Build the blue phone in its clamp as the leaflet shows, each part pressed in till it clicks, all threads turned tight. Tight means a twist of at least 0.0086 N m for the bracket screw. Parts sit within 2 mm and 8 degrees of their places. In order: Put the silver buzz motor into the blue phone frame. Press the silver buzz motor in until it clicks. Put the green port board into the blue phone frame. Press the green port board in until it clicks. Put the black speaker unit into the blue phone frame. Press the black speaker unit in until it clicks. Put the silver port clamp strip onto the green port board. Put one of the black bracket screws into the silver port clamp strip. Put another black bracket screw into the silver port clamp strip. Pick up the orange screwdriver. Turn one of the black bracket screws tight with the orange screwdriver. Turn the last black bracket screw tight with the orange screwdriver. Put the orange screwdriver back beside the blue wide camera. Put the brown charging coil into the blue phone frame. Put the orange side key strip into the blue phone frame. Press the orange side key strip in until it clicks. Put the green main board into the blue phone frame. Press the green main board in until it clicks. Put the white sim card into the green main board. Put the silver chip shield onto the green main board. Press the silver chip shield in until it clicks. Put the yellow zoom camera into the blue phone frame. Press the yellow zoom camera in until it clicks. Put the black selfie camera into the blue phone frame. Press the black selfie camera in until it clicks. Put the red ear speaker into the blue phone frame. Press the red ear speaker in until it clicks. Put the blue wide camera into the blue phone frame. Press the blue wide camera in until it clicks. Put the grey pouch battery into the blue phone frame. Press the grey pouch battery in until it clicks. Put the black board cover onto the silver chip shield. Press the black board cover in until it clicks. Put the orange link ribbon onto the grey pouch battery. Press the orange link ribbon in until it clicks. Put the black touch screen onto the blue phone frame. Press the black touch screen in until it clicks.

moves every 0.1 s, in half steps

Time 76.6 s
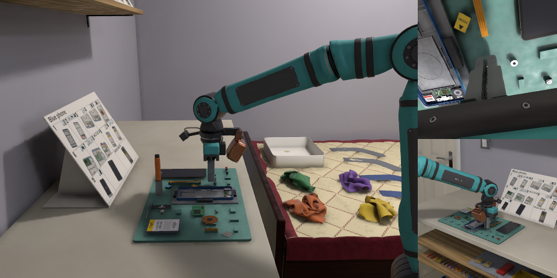C517 R501612514500600500499500600003

R502508500
R504502498
R506500498
R508500498
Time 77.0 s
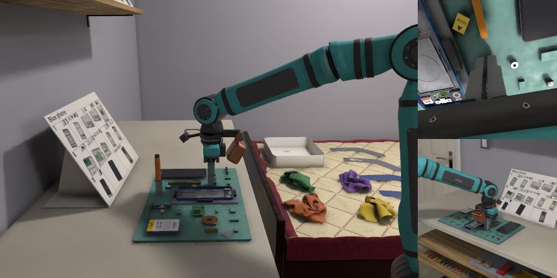C517 R501613514500600500499500600003

R508500498
R508500498
R508500498
R508500498
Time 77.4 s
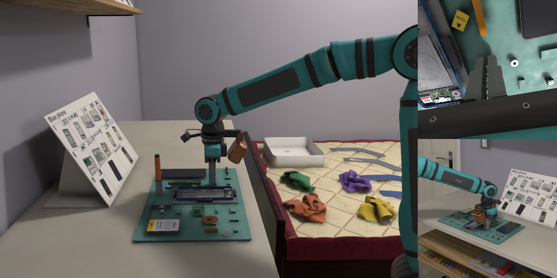C517 R502613514500600500499500600004

R508500498
hold
R502498500
R500496500
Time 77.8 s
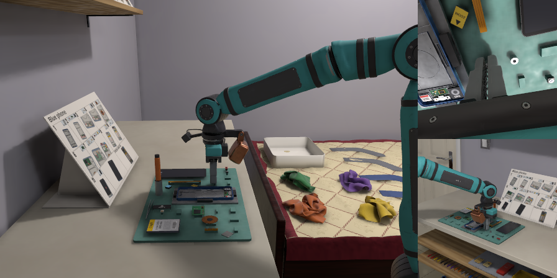C517 R503613514500600500499500600004

R498494500
R500490498
R500482498
R502474498
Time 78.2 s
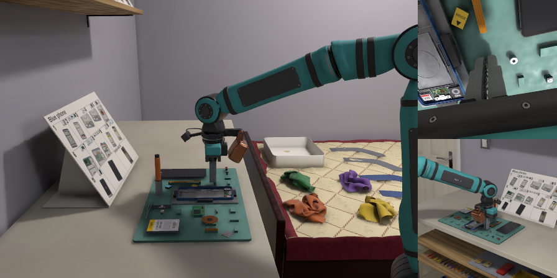C517 R502612514500600500499500600004

R502476498
hold
hold
R500498498500500500497
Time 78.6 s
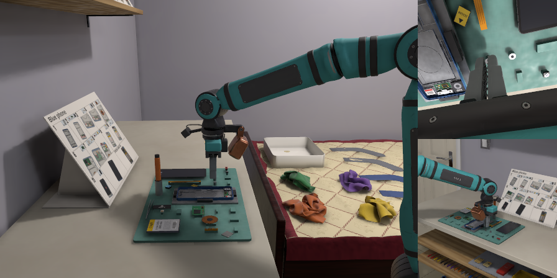C517 R502610514500600500499500600004

hold
hold
R502498500500500500506
hold
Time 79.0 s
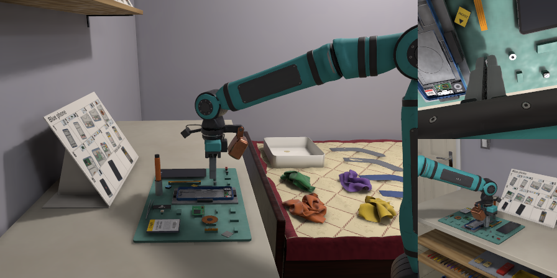C517 R502610514500600500499500600003

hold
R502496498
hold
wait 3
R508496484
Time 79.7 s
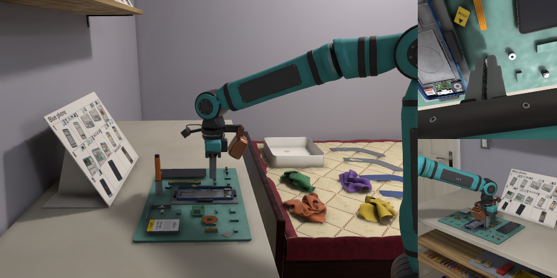C517 R502610514500600500499500600003

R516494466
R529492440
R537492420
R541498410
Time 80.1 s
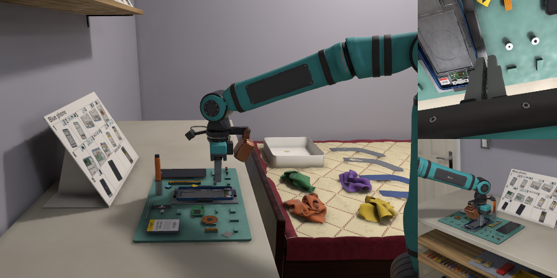C517 R507609504500600500499500600004

R541502410
R535506424500500500506
R529506440
R518504466
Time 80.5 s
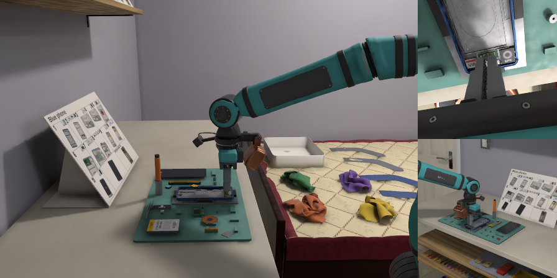C517 R513610491500600501499499600003

R508500484
hold
hold
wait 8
R502502500
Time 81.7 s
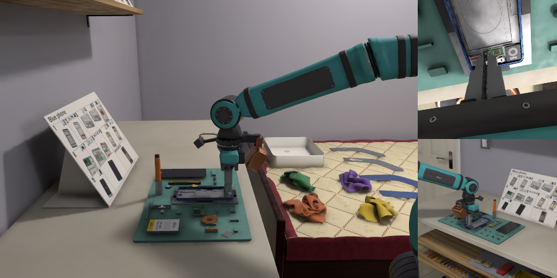C517 R513610490500600500499500600003

R502504500
R502506500
R502504498
R502504498
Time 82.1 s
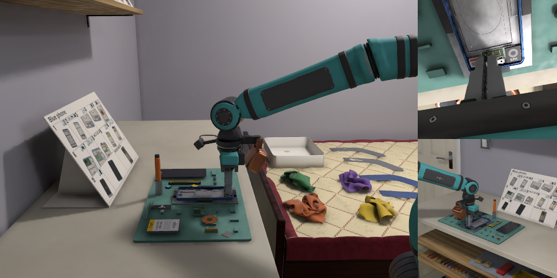C517 R513611490500600500499500600003

hold
R500502500
R500502500
hold
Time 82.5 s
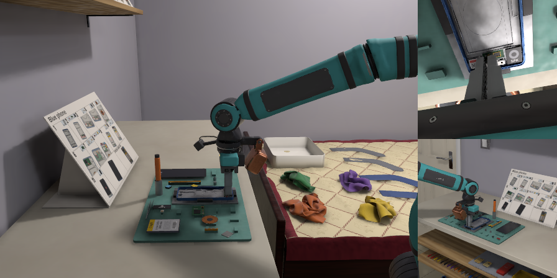C517 R513612490500600500499500600003

R502500498
hold
hold
hold
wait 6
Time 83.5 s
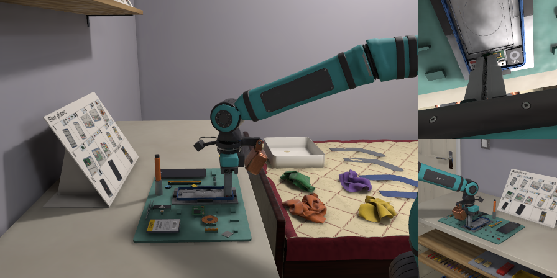C517 R513613490500600500499500600003

R502498500500500500510
R502498500500500500506
hold
hold
R502496498
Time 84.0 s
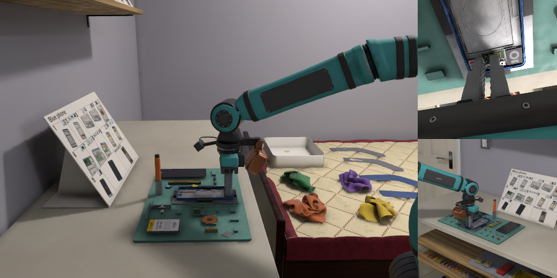C517 R513613490500600500499500600009

R502492498
R498486498
R492482500
R490484500
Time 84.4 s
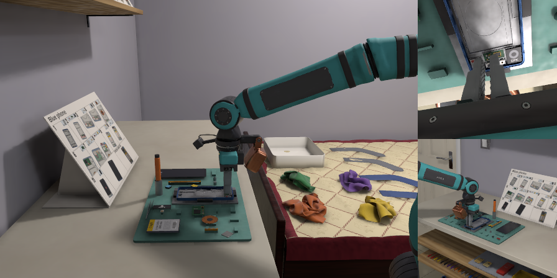C517 R512611490500600500499500600009

hold
hold
hold
R496494520500500500505
R487492544
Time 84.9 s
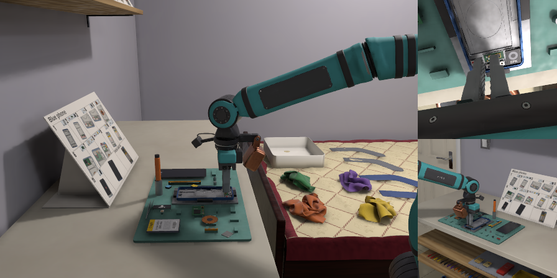C517 R511610491500600500499500600014

R475492580
R467494602500500500493
R461498618
R463502620
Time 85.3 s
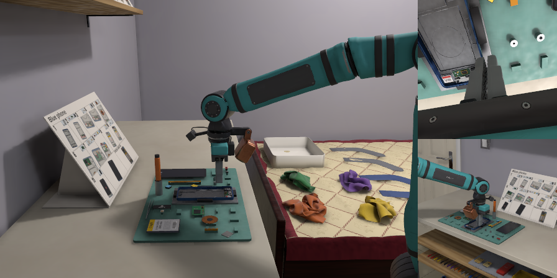C517 R507609504500600500499500600003

R469504602
R477506578
R485502544
R494500520
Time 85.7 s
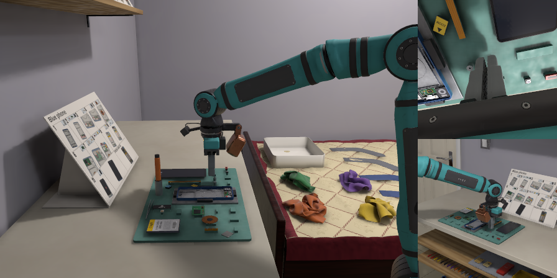C517 R501610522501600499499501600003

hold
hold
hold
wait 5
R502506498
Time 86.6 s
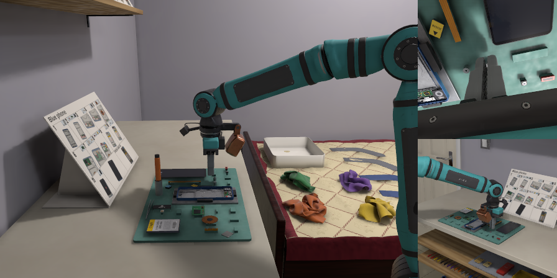C517 R501610523500600500499500600003

R502512498
R502516498
R502512498
R504506498
